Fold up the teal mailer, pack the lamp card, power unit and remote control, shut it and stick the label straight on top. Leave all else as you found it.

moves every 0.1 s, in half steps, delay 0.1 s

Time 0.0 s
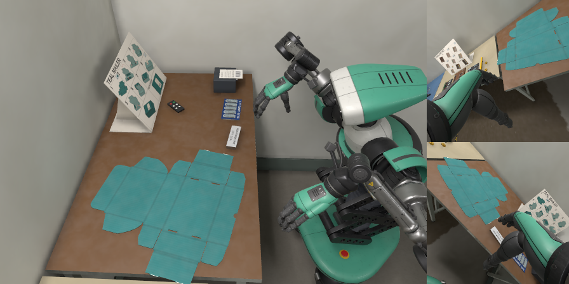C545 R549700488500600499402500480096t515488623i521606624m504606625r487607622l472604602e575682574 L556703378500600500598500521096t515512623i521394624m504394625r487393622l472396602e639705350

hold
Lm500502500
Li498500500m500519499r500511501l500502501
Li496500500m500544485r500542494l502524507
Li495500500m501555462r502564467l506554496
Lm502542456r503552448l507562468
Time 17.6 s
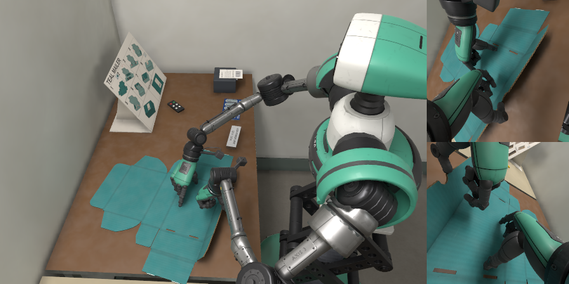C545 R470753437498600500452499412070t514488623i516602625m506544575r490540566l479539560e549685501 L497744413527593476570464439026t518481606i516425608m506456575r490460566l479461560e521689327

L450502506503496503500t499498499
Rt505508502 L445508497512494516500
Rt504507501 L444516488521492524500t498499499
Rt504505501 L445520480523494530500
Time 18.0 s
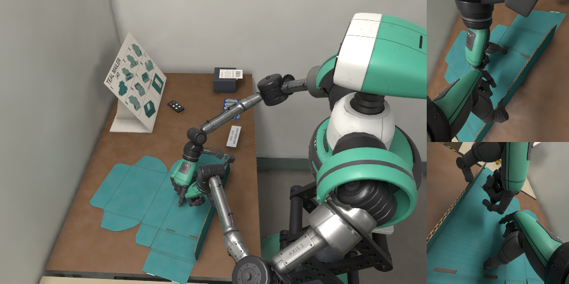C545 R470753437499600500452499412070t515488623i516601625m506544575r490540566l479539560e549685501 L486744413520597484575474439025t519480605i516425608m506456575r490460566l479461560e521689326

Rt504504500 L448518481523498530500
Ri500490502 L452520482521500527500
L461520485519500523500t498500500
Rt504504501 L476516490511500514500t497501500
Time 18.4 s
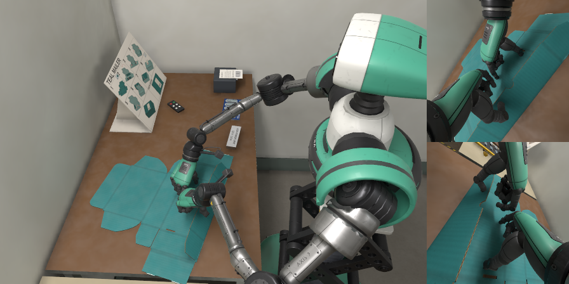C545 R470753437499600500452499412069t515488622i516601625m506544575r490540566l479539560e549685501 L477747411501600499578498438025t519480605i516425608m506456575r490460566l479461560e527690318

L489510494
hold
L493510496500500500500
Rt504504501
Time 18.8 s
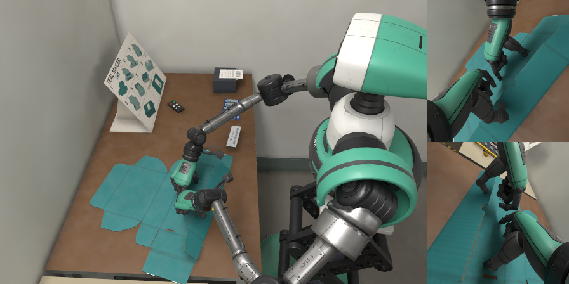C545 R470753437499600500452499412069t515488622i515601625m506544575r490540566l479539560e549685501 L476747411498600501578502438026t520482606i516425608m506456575r490460566l479461560e528690317

Lt496500500
hold
Lt495500500
hold
hold
hold
hold
hold
Rt503504501
Lt496499499
hold
Rt503503501
Lt496499499
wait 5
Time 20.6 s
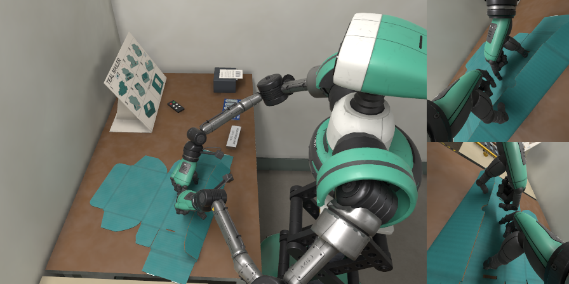C545 R470753437499600500452499412068t515489623i515600625m506544575r490540566l479539560e549685501 L476747411498600501578502438026t519482606i516425608m506456575r490460566l479461560e528690317

hold
Lt497499500
hold
Rt504503500
Lt496499500
Lt495498500
hold
Rt505503501 Lt494498499
Rt504503500
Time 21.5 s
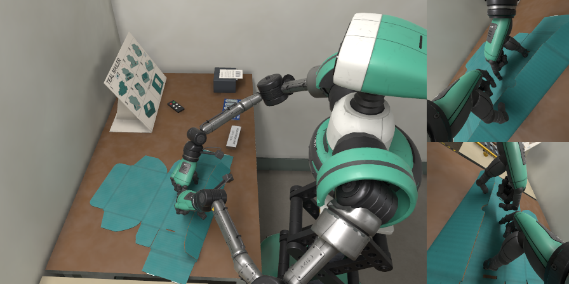C545 R470753437499600500452499412069t515489622i515601625m506544575r490540566l479539560e549685501 L476747411498600501578502438026t519482606i516425608m506456575r490460566l479461560e528690317

hold
Ri501491502
Rt503503501 Lt496499500
hold
Lt497499500
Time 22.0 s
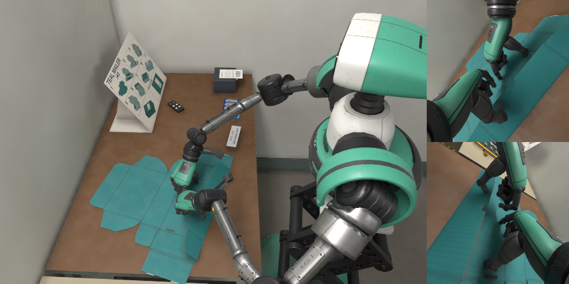C545 R470753437499600500452499412068t516489622i515600625m506544575r490540566l479539560e549685501 L476747411498600501578502438026t517481606i516425608m506456575r490460566l479461560e528690317

hold
L500504486501506501500
L522490454504516504500
L547482422507528507500
L556494402507532507500e555424395
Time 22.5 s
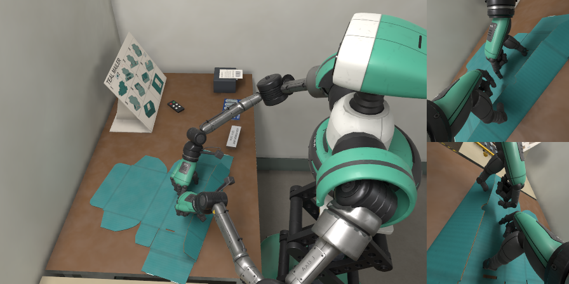C545 R470753437499600499452499412068t517489622i516600625m506544575r490540566l479539560e549685502 L479746405496600503574505433025t515481606i516425608m506456575r490460566l479461560e532685307

L549512398508532506500t499500500
L523526400507532504500t501501501
L493522418508532503500
L460504461506532503500t502501500
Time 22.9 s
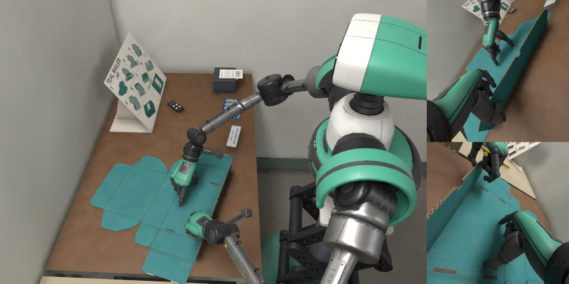C545 R470753437499600499452499412068t516489622i515600625m506544575r490540566l479539560e549685502 L486748385493599509556512418025t515481606i516425608m506456575r490460566l479461560e541670293

L440486504503536500500
L444480537500540500500
L455480551500542500500
L475484560501542499500
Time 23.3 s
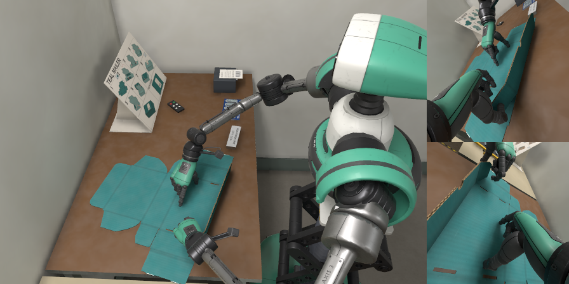C545 R470753437499600499452499412068t517489622i515600625m506544575r490540566l479539560e549685502 L476746387495599513534514407027t517482607i516425608m506456575r490460566l479461560e532671299

L490486565501542499500
L509490567500542500500
L526494564500540500500t500499500
L541500557500538500500e475510535
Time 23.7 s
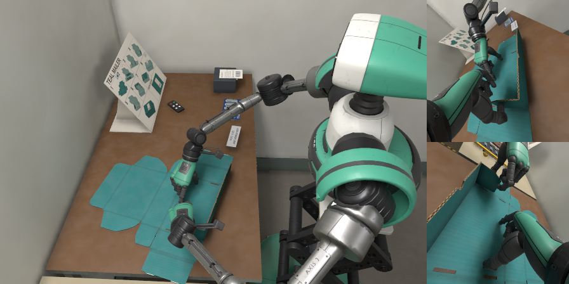C545 R470753437499600499452499412068t517489622i515600625m506544575r490540566l479539560e549685502 L476743400499599514505514401027t516482606i516425608m506456575r490460566l479461560e524676309

L549504548500532500500t501499500
L554510537500520500500
L555514525t500499500
L542512512499502499500
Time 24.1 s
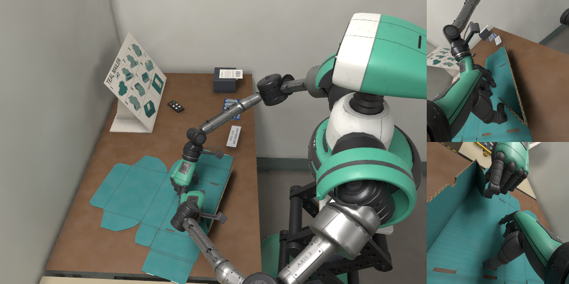C545 R470753437499600499452499412068t517489622i516600625m506544575r490540566l479539560e549685501 L486744409501599514486514402026t517481606i516425608m506456575r490460566l479461560e523678312

L525508503
L513506502500500500500
L511506500
L511506500
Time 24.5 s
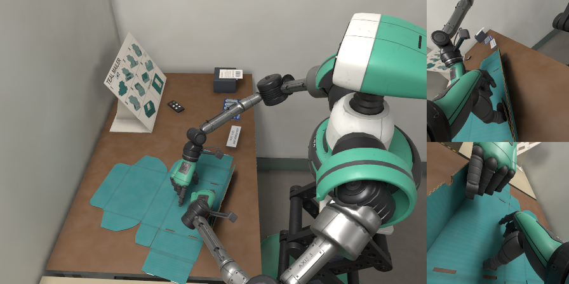C545 R470753437499600499452499412068t517489622i516600625m506544575r490540566l479539560e549685502 L492746410502599514486514402026t516481606i516425608m506456575r490460566l479461560e524678311

L502502496t501500500
L462482484503498500500
L424460470507494499500t501501500
L408446456509490497500t500501500
